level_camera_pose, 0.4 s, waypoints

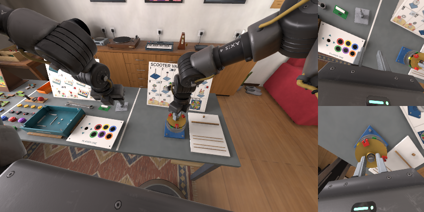R 97 454 335, 0 100 0, 67 0 74, 28. L -193 358 342, -1 94 34, 100 0 1, 36. Base. Camera 592, 0 75 67, 100 0 0
R524613334500600500567500574028 L452590336499594534600500501036 B500500500

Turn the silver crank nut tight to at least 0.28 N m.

R524613334500600500484500599028
